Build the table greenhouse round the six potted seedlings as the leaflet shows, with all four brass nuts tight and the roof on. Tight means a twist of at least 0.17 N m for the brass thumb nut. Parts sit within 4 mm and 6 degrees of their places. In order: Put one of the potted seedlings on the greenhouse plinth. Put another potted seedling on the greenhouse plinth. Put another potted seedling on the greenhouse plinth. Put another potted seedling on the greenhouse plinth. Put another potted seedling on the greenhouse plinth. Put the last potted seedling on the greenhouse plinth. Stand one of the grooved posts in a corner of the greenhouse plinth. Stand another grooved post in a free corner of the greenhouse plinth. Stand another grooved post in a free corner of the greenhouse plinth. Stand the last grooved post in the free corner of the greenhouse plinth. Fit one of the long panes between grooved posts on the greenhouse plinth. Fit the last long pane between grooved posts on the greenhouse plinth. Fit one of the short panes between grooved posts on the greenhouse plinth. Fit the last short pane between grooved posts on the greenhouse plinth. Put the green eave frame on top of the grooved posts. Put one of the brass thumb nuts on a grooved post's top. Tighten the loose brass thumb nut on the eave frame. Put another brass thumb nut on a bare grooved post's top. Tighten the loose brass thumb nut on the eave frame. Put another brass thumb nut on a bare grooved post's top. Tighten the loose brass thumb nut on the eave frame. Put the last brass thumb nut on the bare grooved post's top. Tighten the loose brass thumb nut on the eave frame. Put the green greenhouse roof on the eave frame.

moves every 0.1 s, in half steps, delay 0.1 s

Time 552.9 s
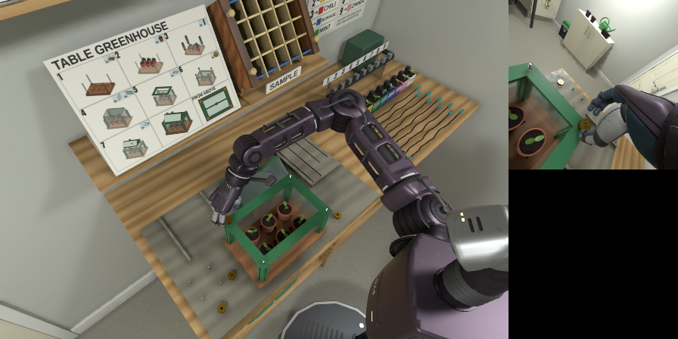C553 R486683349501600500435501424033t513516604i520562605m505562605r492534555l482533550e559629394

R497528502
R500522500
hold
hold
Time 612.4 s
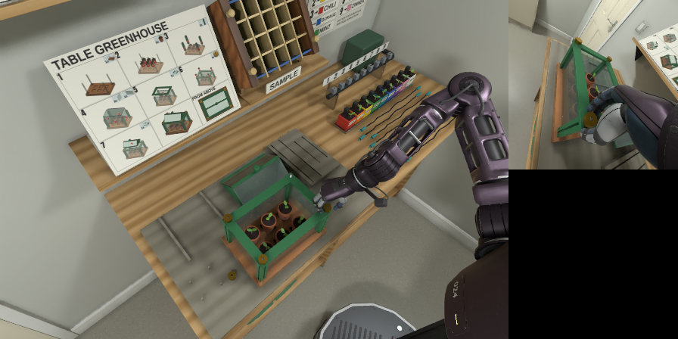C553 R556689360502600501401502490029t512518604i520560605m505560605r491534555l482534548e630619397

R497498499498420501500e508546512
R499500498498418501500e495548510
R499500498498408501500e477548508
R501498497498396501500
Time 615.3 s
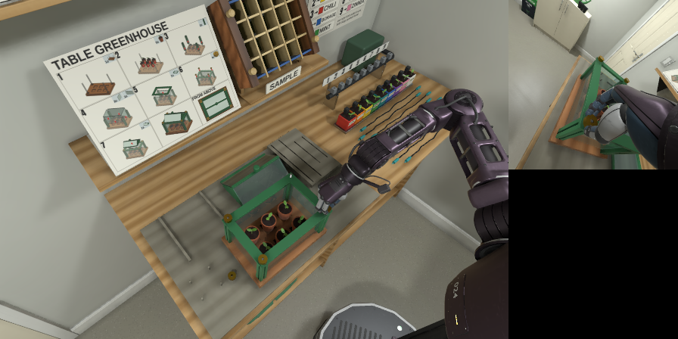C553 R556688359500600500408500462014t508525604i520550604m509554605r492534551l482533546e634633400

R498498501501528502500t511527488m495480490r500501498l500500498
R498498501500522500500
R499498503500522500500t513527488i498490496r500501498l500501499
R498498504502522499500
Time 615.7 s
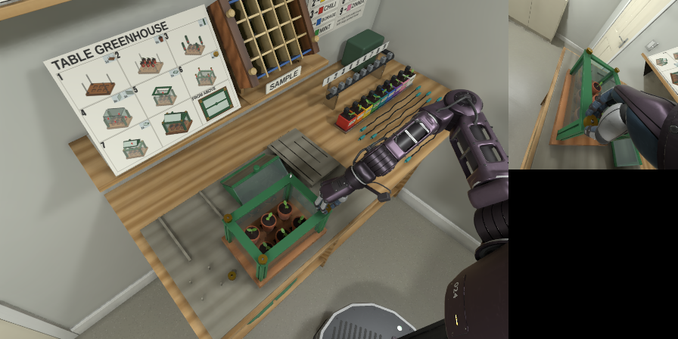C553 R556688359499600500402499478014t508525603i520549604m505555606r492535549l482533544e634633400

R499500498500500500500
Rm500481491r500501499l500501499
hold
hold
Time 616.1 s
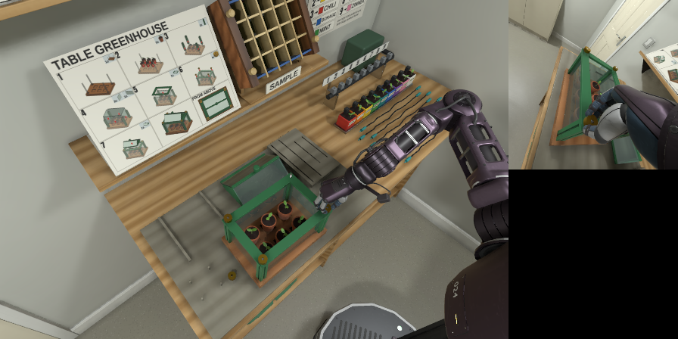C553 R555688359499600499402499481014t511525604i520549604m505554606r492536547l482535543e634633400

hold
R501498502502518499500
R500498504501534497500
R500498504501544497500
R500498504502544499500
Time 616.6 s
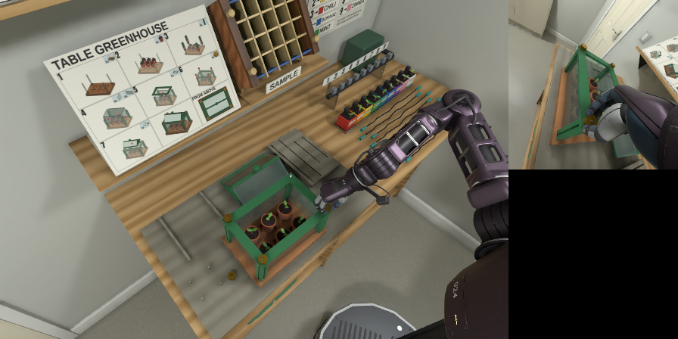C553 R555688359500600500400500491014t511525604i520549605m505554606r492536547l482535542e633633400

R500498504502530499500t510527488m499480490
hold
R502500499500500500500
R502500499
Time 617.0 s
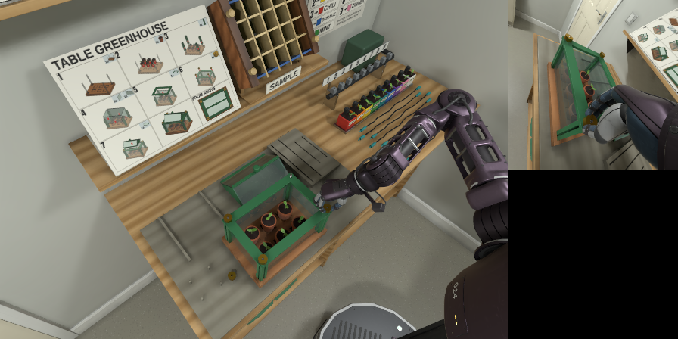C553 R555688359500600500401500510014t511525604i520549605m505554606r492536547l482535542e630633400

hold
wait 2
R502498499t509524491i498490496m500482491
R502496499t504512497i499495499m500491497
Rt500499500i500501500m499500500
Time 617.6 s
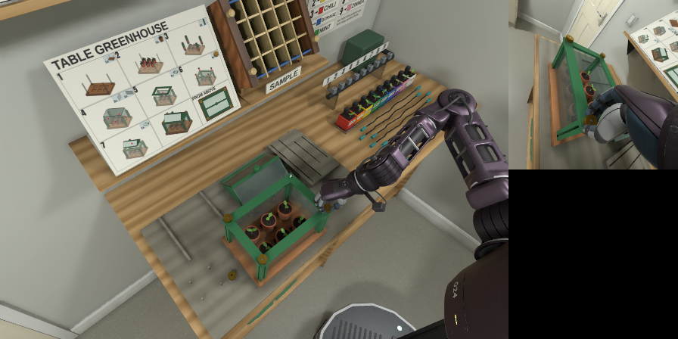C553 R555688359500600500400500509015t511525604i520549605m505555606r492536547l482535542e630633400

Rt500498500i500503500m499502500
Rt501496500i500505500m499504500
Rt501491500i500511500m500509499r500499502l500499501
Rt501492500i500512500m501508499r500498505l500498504
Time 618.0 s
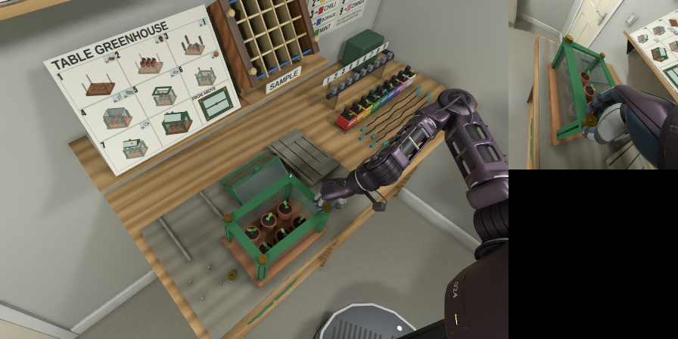C553 R555688359500600500400500509022t511522604i521554605m504558606r492536547l482535542e630633400

Rt501495500i499509500m501504499r500500504l500499503
Ri499503500r500500502l500500504
R499490498t501497500i499503500m500502499r500500502l501499503
R499468498m500502500r500500503l501499503
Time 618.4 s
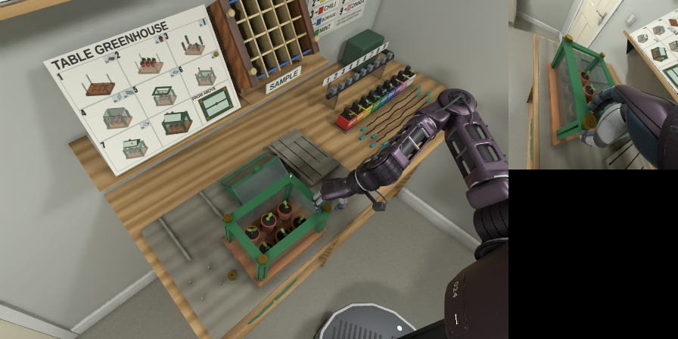C553 R555688359500600500400500510036t512515604i520564605m505564605r492535551l481534547e630632400

R486452490500504500500l501499502
R453456471503516498500r500500502
R418472453504526495500l500500501
R400488443506532494500e353448449
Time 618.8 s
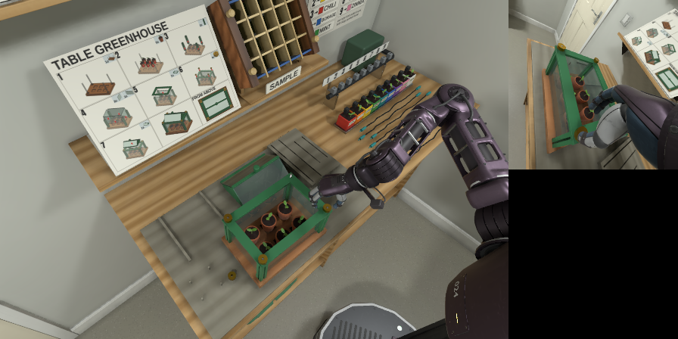C553 R550680356501600501401501517041t513513604i520566605m505566605r492535554l482533549e625628399

R399496441505534497500r500499501e359452431
R400498443506534498500e367444411
R402500444508534497500e379444397
R401498445508534497500e392446384
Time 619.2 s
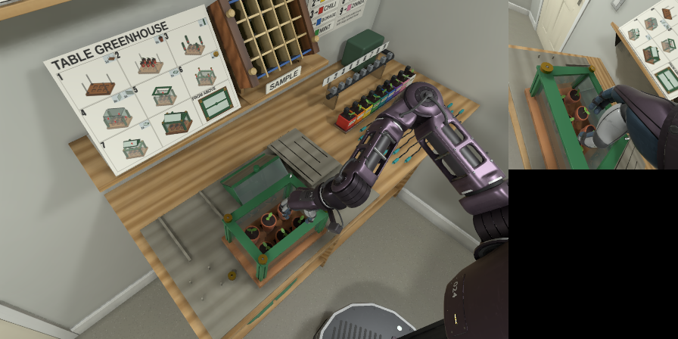C553 R529679346505600504408504539041t513513604i520566605m505566605r492534555l482533550e596618386

R401498445508534497500e403470382
R401498445506534498500e412482373
R401500445507534500500e419506374
R401502445509534499500e425532375
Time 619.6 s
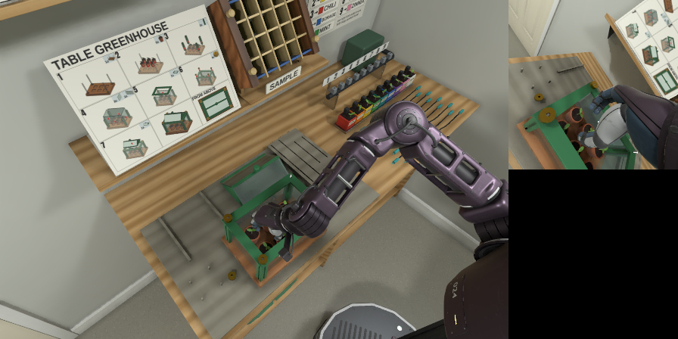C553 R509679335510599506420504560041t513513604i520566605m505566605r492534555l482533550e575610363

R405516444509532499500e430574386
R417542451507528500500e439600394
R435570465506522501500e453610404
R462594482506512501500e474606436
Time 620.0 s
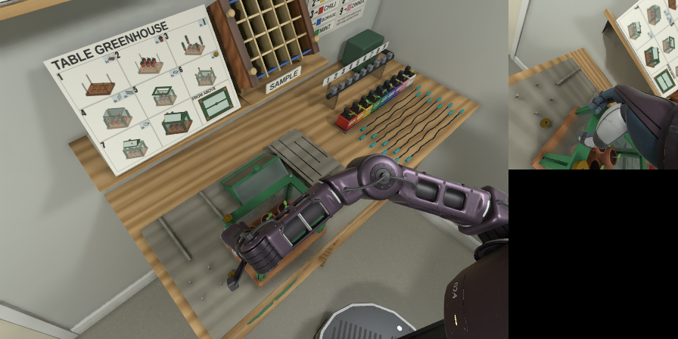C553 R491685325513599509434502575041t513513604i520566605m505566605r492534555l482533550e561623339

R485606491504506502500e488600467
R497612499
R499606503e501596487
R501590502e506588487
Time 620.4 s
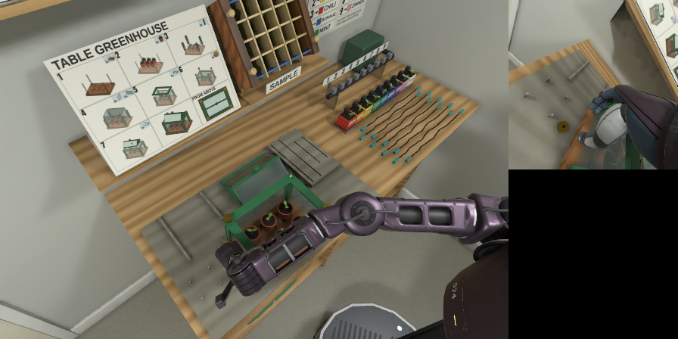C553 R487705323513599510438500578041t513513604i520566605m505566605r492534555l482533550e557643329

R504570502e506566487
R503544501
R503522501
hold
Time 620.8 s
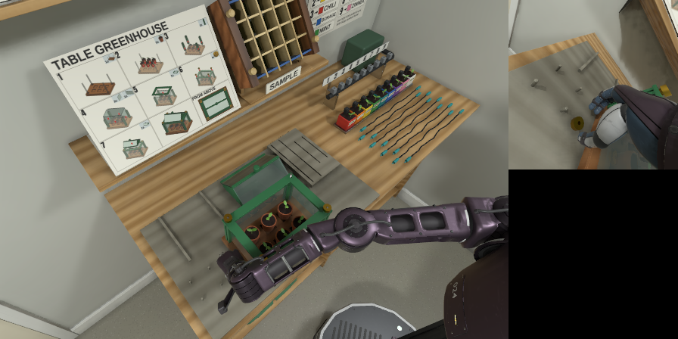C553 R487718324513599510438500578041t513513604i520566605m505566605r492534555l482533550e558656326

hold
hold
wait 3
R500508496t500505500i500496500m500495500
R500516493500498500500
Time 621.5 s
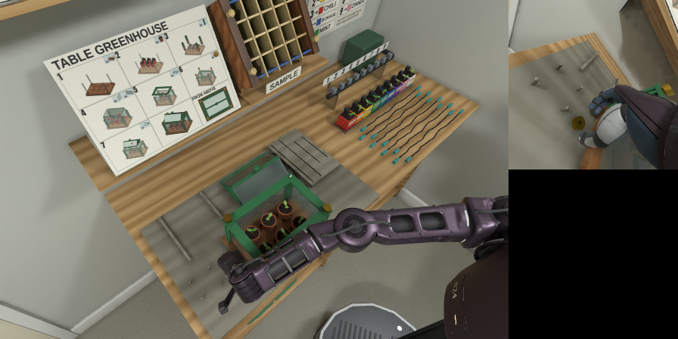C553 R487718324512599510438500578041t513513604i520566605m505566605r492534555l482533550e558657326

R501524494i500495500m500495500
R503524498t500504500i500496500m500495500
R502520499i500496500m500495500
R502514499t500503500i500496500m500495500
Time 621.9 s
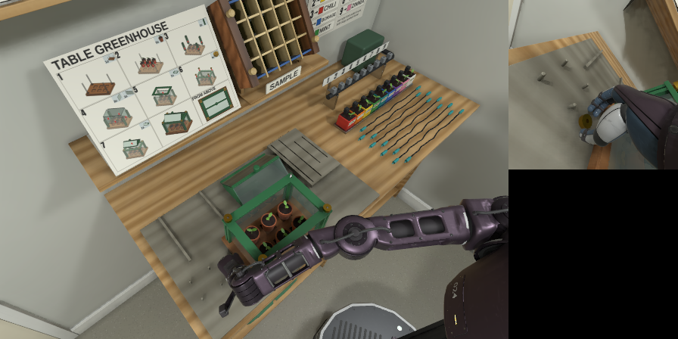C553 R487723323512599510437500578029t513518604i520561605m505559605r492534555l482533550e559660323

R502508499t500503500i500496500m500495500
Rt500503500i500496500m500495500
Rt500503500i500496500m500495500
Rt500503500i500496500m500495500
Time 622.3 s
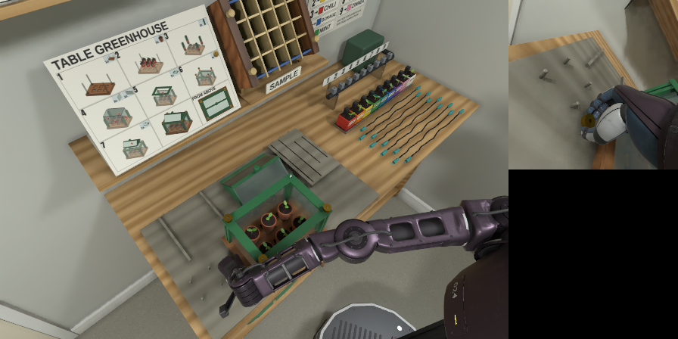C553 R487725323512599510437500578021t513521604i520556605m505554606r492534555l482533550e559661322

Rt500499500i500496500m500500499
Ri500496500
Rt500504500i500499500m500497499
Rt500511498i500498499m500494499r500500498l500500499
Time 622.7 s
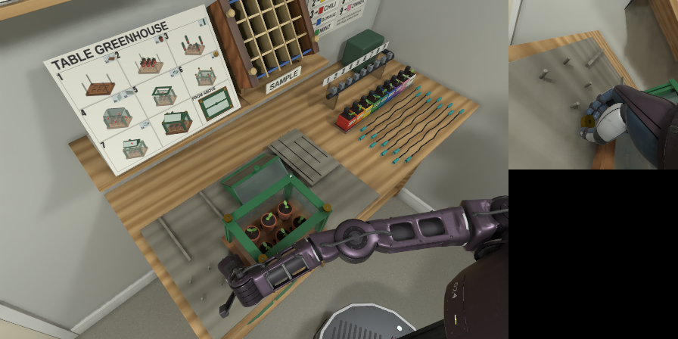C553 R487725323512599510437500578020t513520604i520552605m505553605r492534555l482533550e559661322

Ri500499499l501500498
Rt501511497i499497499m500494498r500500497
Rt501511497m500493497l501500498
Ri499496499r500500498l500500498
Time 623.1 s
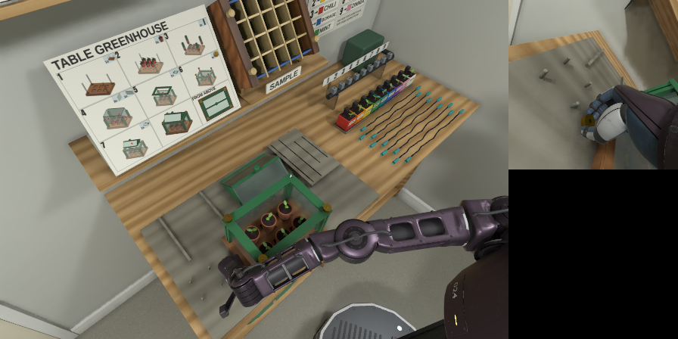C553 R487725323512599510437500578017t513522604i520553605m505552606r492534553l483533548e559661322

Rr500500498l500500498
Rt500511497r500500498l500500498
R502496499t500512497r500500498
R502484499m500492497r500500498l500501498
R502466499i500495499r500500498
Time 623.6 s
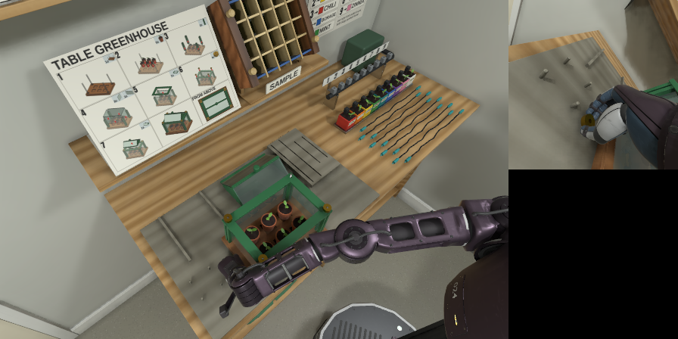C553 R487725323512599510437500577017t514522604i519553605m505552606r492533550l482533545e559661322

R502438499r500501498
R501414497t500513496l500501499e491442534
R502394499t500514496i499495498m499491496e491414530
R504384502499496498500t500515496r499501499
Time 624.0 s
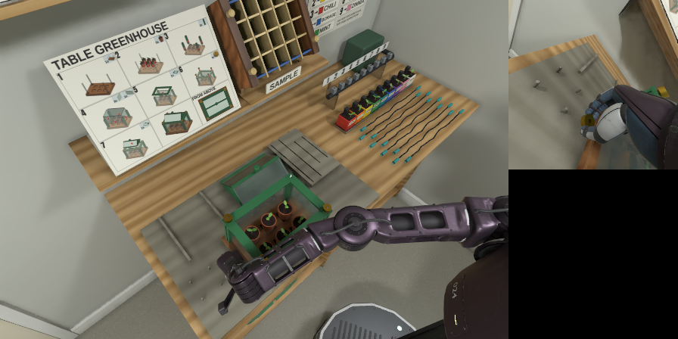C553 R487714323512599510437500577017t514522604i520552605m506552606r492534548l482534544e558654328

R512386516497486499500l500501499e505392556
R521396529496474500500
R529420541496466500500e530414595
R531442544494462499500e537426588
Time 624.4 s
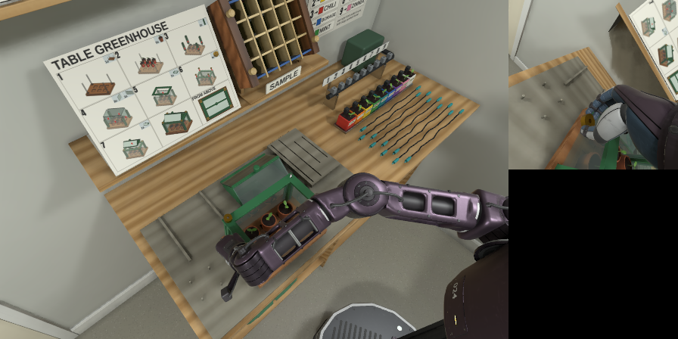C553 R489692326511599510430500571017t514523604i520552605m505552606r491535547l482535543e559634339

R534462545494460499500e543442586
R532472543496458500500e545464585
R532480543496458500500e548478583
R532484543496458500500e550494582
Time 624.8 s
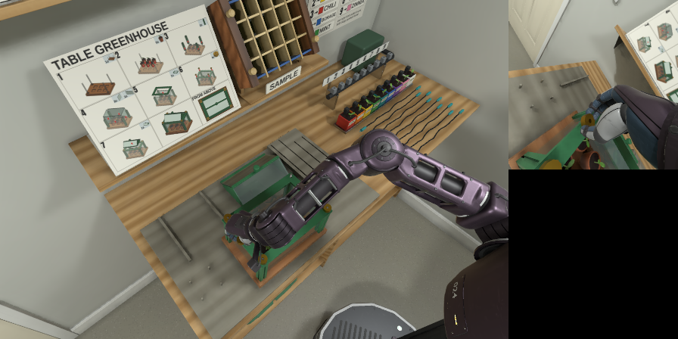C553 R495684335508599510413502550017t513523604i520552605m505552606r491535547l482535543e567622356

R532488543496460500500
R530490543497460502500
R531492542497458502500
R532494543498458501500
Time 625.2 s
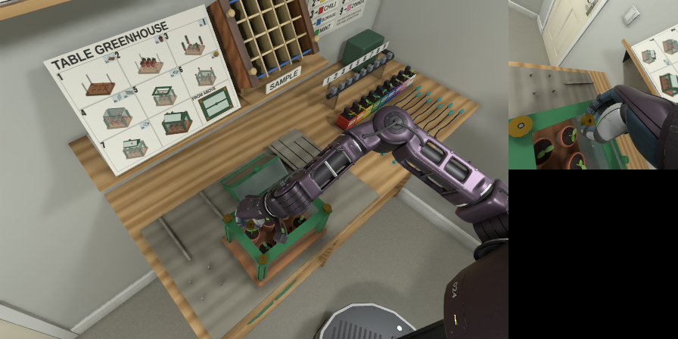C553 R501681344504600509403502523017t513523604i520552605m505552606r491535547l482535543e578621372

R532494543498460501500
R532496543498460501500
R531498542499458503500
R530500543499458503500
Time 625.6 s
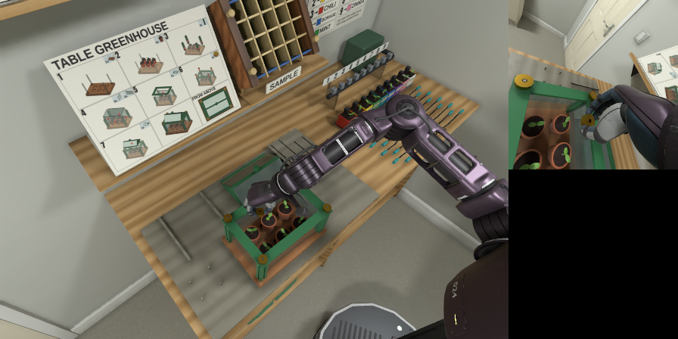C553 R507680353500600508400501494017t513523604i520552605m505552606r491535547l482535543e589624383

R531500544501460502500
R532498543501460502500t500514496m499490495r500501500
R532498543501458502500e541518526
R531500542501458502500
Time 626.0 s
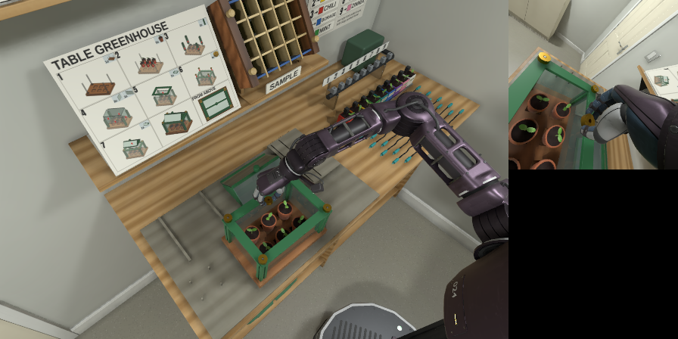C553 R513680362496600508406499467017t513523604i520552605m505552605r491535547l482535543e598628390

R531498542501458502500
R532500543501458502500
R531500544504458502500
R530502543504458502500
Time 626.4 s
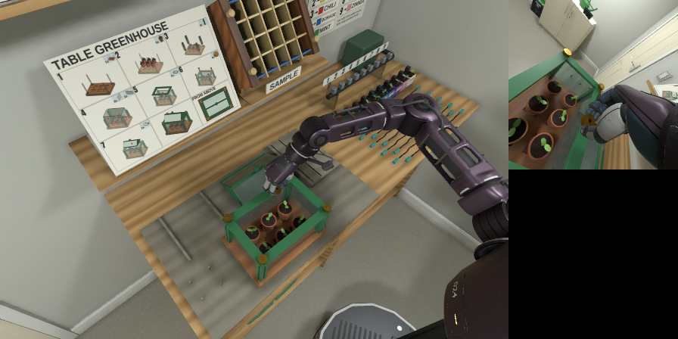C553 R520680371493600506419498441016t513523604i520552605m504551605r491536547l482535543e605633394

R531502542504458502500
R531502542504458502500
R532502543505458504500e509506504
R531504542504460502500e503500501
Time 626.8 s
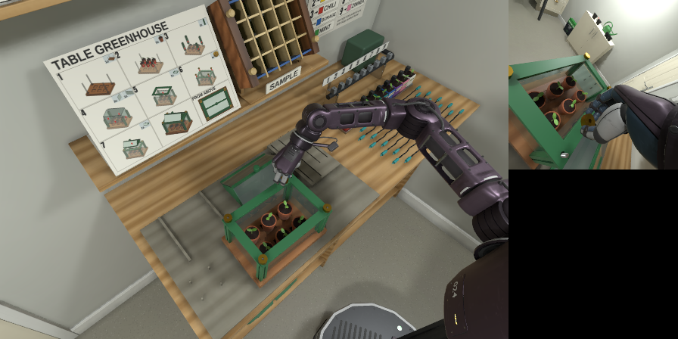C553 R526681380489599506439498421016t513523604i520552605m504551605r491536547l482535543e608637396

R527504535504466502500
R520506528504472502500
R514508517503482501500
R507508507503490501500
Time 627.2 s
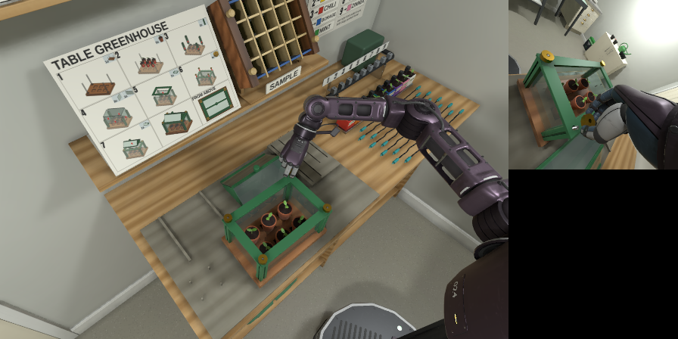C553 R531682388486599505460499408016t513523604i520552605m504551605r491536547l482535543e609638396

R503504501
hold
hold
hold
hold
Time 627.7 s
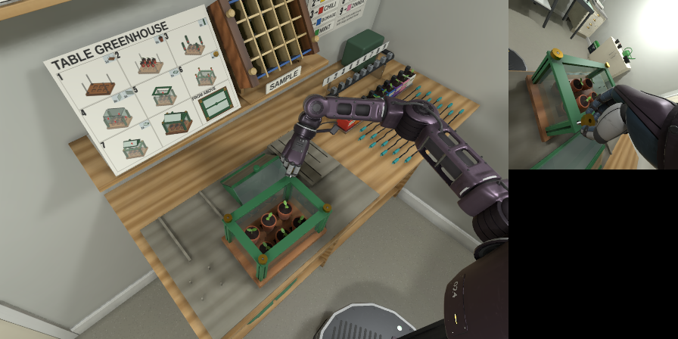C553 R532683389485599506464500407016t513523604i520552605m504551605r491536547l482535543e608638396

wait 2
R501502494502500499500
R501504494
R502504496
R501504497
R501504497
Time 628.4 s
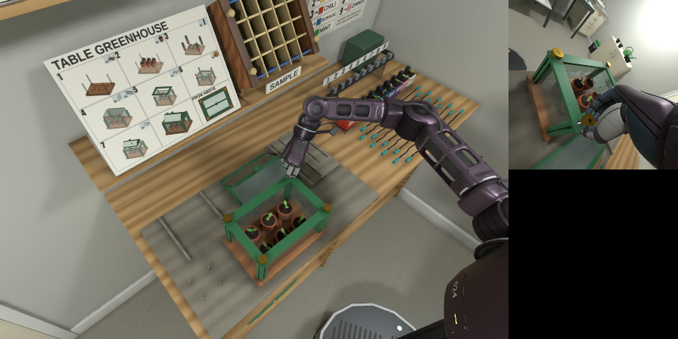C553 R532684389486599506464501407016t513523604i520552605m504551605r491536547l482535543e608638396

R501504497
R501504497t499514496m501491496
R502506496
R502506496
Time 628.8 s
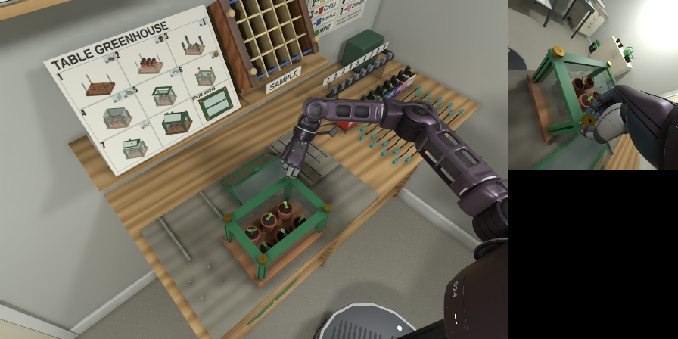C553 R532685389486599506464501407016t513523604i520552605m505551605r491536547l482535543e608639396

R502506499
R502502499
hold
hold
